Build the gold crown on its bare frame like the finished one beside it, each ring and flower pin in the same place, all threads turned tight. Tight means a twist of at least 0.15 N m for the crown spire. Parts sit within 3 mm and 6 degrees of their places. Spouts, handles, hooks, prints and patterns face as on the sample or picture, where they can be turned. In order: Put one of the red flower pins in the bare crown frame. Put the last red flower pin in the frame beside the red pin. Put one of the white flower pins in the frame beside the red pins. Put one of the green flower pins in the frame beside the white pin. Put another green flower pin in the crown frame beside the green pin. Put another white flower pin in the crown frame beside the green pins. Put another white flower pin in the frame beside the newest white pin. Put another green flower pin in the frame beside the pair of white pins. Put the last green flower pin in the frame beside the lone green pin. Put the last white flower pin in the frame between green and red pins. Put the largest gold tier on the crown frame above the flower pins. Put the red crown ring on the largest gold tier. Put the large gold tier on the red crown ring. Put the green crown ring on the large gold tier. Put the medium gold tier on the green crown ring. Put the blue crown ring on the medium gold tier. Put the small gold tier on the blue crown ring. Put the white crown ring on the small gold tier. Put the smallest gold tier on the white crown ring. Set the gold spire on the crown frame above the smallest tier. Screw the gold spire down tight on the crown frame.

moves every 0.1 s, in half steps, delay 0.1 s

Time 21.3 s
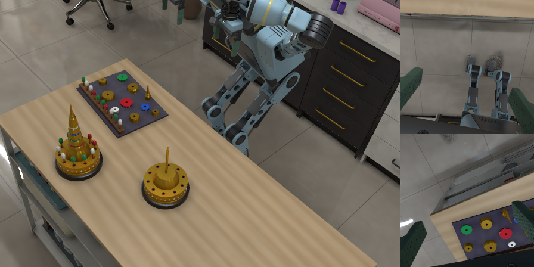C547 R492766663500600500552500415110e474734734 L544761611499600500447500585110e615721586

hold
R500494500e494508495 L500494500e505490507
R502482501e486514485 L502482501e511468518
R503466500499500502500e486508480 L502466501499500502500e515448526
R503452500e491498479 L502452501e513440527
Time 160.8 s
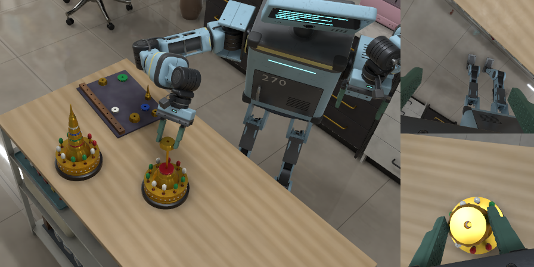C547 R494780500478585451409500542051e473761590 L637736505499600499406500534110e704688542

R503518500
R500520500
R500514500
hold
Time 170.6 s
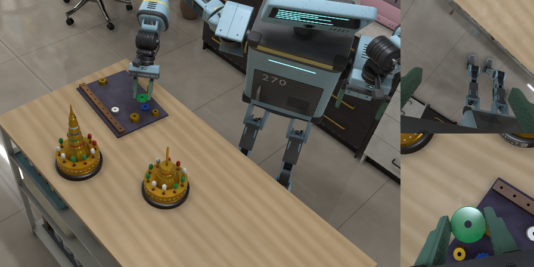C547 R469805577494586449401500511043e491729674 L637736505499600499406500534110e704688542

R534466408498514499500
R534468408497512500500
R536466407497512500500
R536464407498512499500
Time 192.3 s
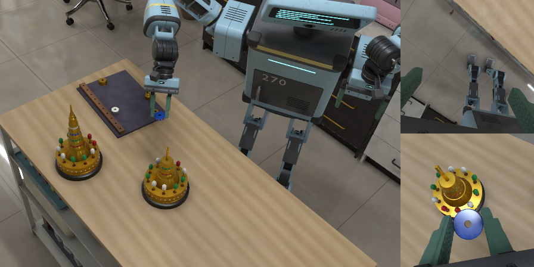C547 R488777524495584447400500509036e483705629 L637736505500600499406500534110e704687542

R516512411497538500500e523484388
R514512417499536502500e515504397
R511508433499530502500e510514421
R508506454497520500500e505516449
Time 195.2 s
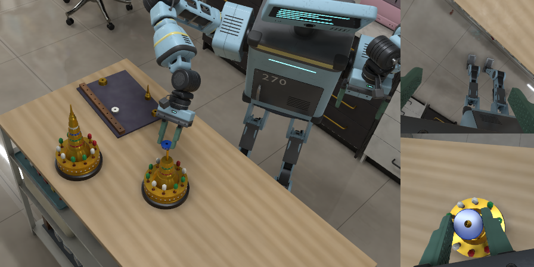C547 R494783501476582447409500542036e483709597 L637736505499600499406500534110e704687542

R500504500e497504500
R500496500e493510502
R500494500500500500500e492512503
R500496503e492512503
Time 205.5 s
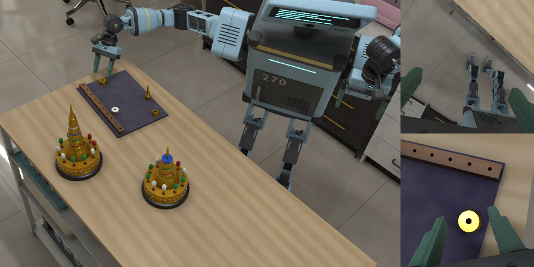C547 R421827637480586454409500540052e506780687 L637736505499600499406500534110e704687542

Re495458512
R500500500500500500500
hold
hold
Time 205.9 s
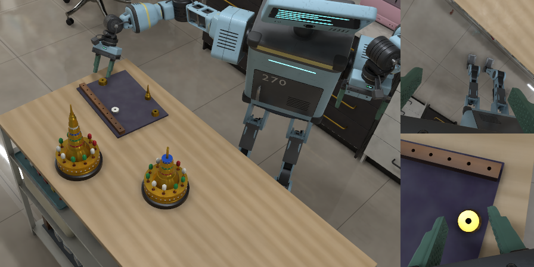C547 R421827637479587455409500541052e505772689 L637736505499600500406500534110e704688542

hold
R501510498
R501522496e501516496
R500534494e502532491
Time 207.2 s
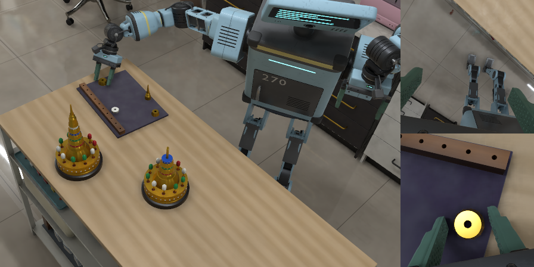C547 R421837636479587454409500541047e505779687 L637736505499600499406500534110e704687542

R500500500500500500490
R500500500500500500490
R500500500500500500490
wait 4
R500482500
R504464493
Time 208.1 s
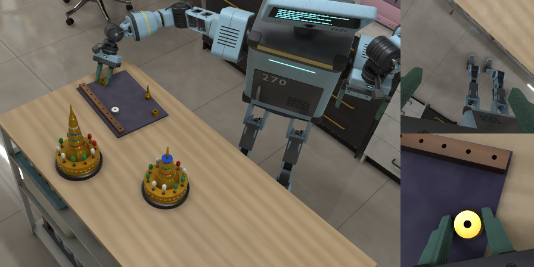C547 R421837636479587454409500541037e505779687 L637736505499600499406500534110e704687542

R519452469
R533448444
R542452423498500499500
R547462414e504514498
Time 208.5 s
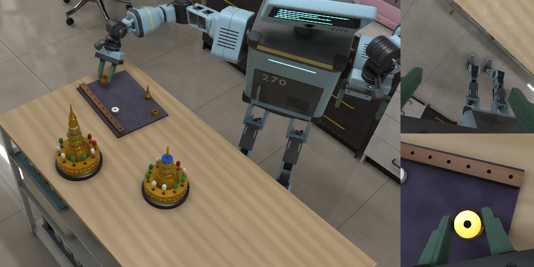C547 R427826627479587455409500541037e506775689 L637736505499600499406500534110e704687542

R549466413497500500500e498518493
R549464413e490500494
R552464412e481494489
R550466414e473490485
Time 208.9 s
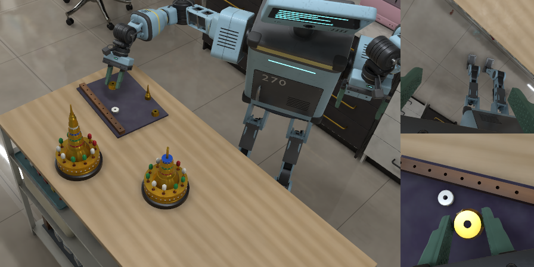C547 R438819608479586454409500541037e505776688 L637737505500600500406500534110e704688542

R549464413
R550468414
R550462411497500500500
R550466414
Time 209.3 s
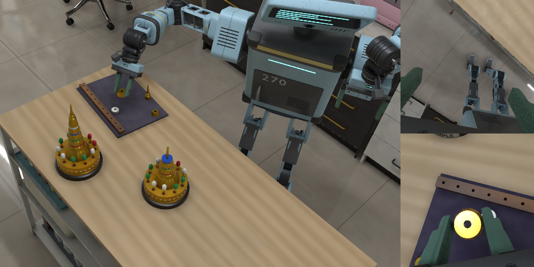C547 R449811589479586453409500541037e498773684 L637736505499600499406500534110e704687542

R550466414
R549466413
R549466413497500500500
R549464413
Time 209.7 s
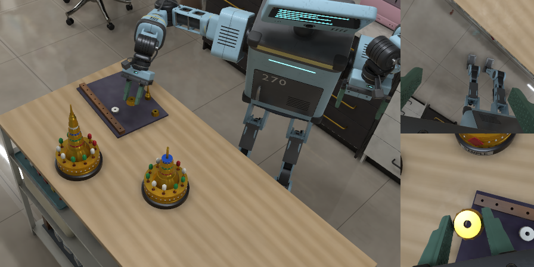C547 R460803570478585453409500541037e487769673 L637736505499600499406500534110e704687542

R550464414
R550466414
R550466414
R547466414499500502500
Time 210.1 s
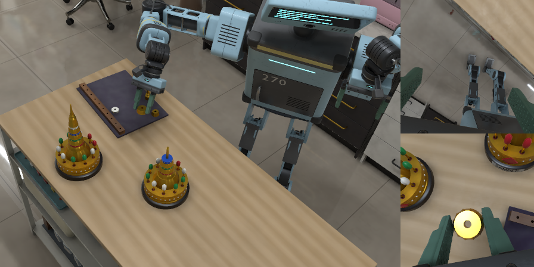C547 R472796551478585452409500542037e475761656 L637736505499600499406500534110e704687542

R549466413
R549466413
R550464414e485446395
R549464415e495452398
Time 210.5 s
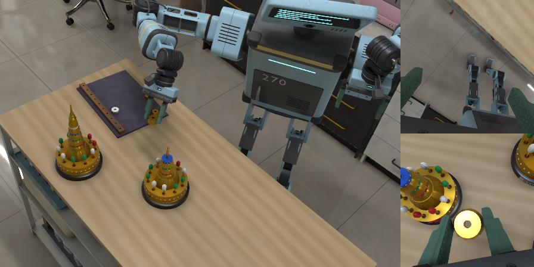C547 R483788532477585452409500542037e468747634 L637736505500600499406500534110e704687542

R549466415497500500500e504456400
R547464411e512456400
R539474412e519464401
R529480411
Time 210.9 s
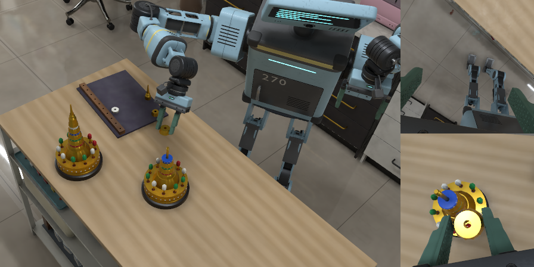C547 R494781513478584451409500542037e469737611 L637736505499600499406500534110e704687542

R509494431
R494502455
R490504481
hold
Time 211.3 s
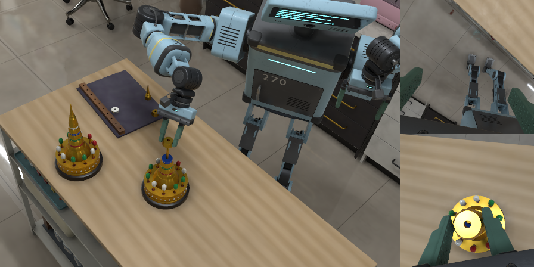C547 R495780500478584451409500542037e473733597 L637736505499600499406500534110e704687542

hold
R500500500
hold
R501508498499500502500
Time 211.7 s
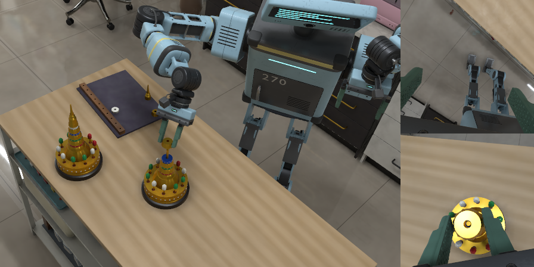C547 R495780499478584450409500542037e473733596 L637736505499600499406500534110e704687542

R504514498
R503520500
R500520500
R500512500
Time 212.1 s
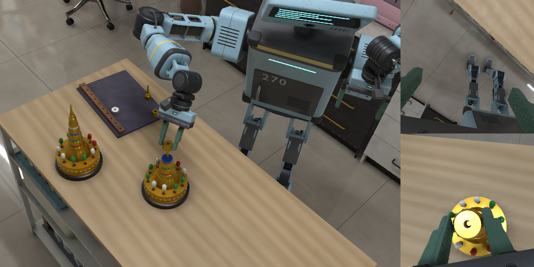C547 R496784499477584450409500542037e473734596 L637736505499600499406500534110e704687542

hold
hold
R502506501
R502512501
R500516500
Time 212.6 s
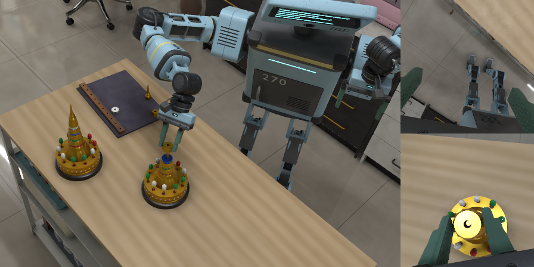C547 R496785499477583450409500542037e473734596 L637736505499600499406500534110e704687542

R500516503
R500520500504500498500e500510494
R500528500507500498500e499514492
R500532500507500498500
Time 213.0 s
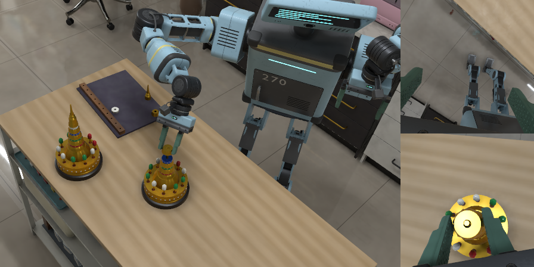C547 R496789499478584451409500542037e472736595 L637736505499600499406500534110e704687542

R500532500505500497500
R500528500e504494493
R500518500e504490495
R500506500e503494497
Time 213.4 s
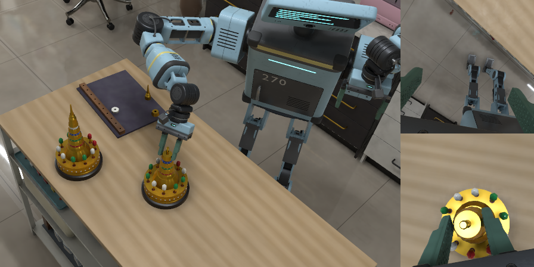C547 R496796499479586454409500542037e473737593 L637736505499600499406500534110e704687542

hold
hold
hold
R500502500500500500512
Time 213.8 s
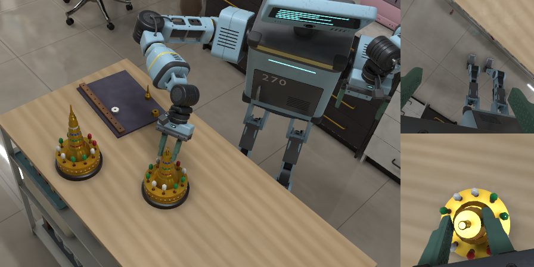C547 R496796499479586454409500542037e473736593 L637736505499600499406500534110e704688542

hold
hold
hold
hold
hold
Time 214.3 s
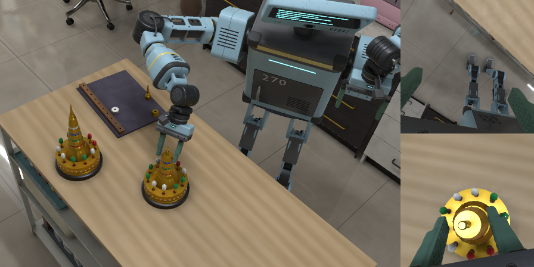C547 R496797499479586454409500542049e473736593 L637736505499600499406500534110e704688542

R503486508
R507470519500502500500
R503460545500504500500
R496466573500508500494
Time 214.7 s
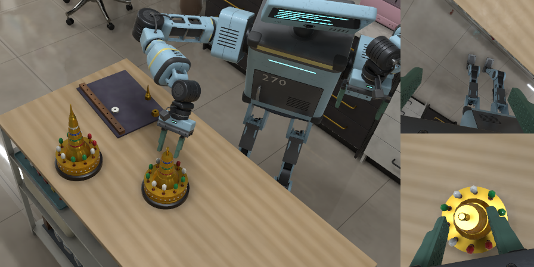C547 R496792502478586454409500542049e473735595 L637736505499600499406500534110e704688542

R480494588501512498500
R469524592501514498500
R463538592500514500500
R461538591500516500500
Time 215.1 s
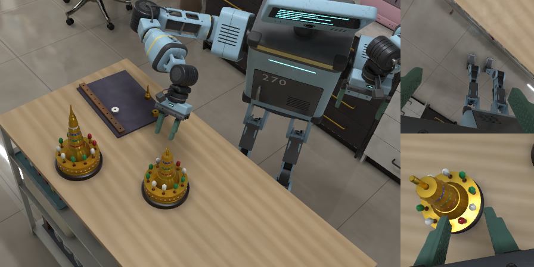C547 R491793521474586456414500550043e469737611 L637736505499600499406500534110e704688542

R460538592501516498500
R462540594501516498500
R462540594502516501500
R461538591502516501500
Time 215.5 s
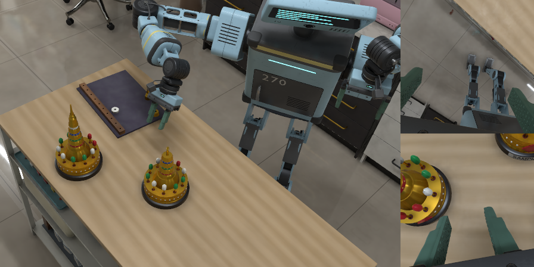C547 R482801542470586460420500561043e467748632 L637736505499600500406500534110e704688542

R458538588500516500500
R454538587500516500500e540554598
R448540588503516500500e547546593
R442538582502516501500e550536586
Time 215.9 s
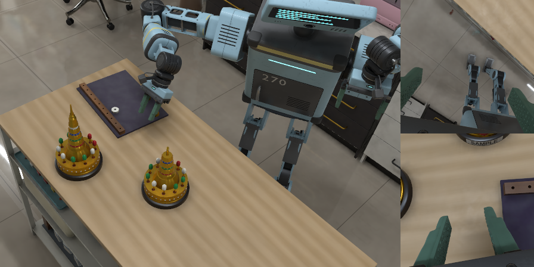C547 R472809561465586464428500570043e474761654 L637736505499600499406500534110e704687542

R438538576500516500500
R433538575500516500500
R427538569500516500500
R424538567500516500500e536510538
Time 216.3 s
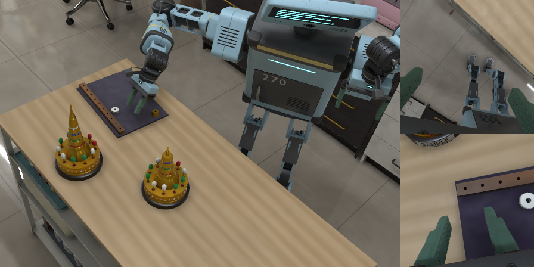C547 R458818578461586468437500578043e485769671 L637736505499600499406500534110e704687542

R425536565500516500500
R429534561500516500500
R445526545502512501500
R464516530502508501500
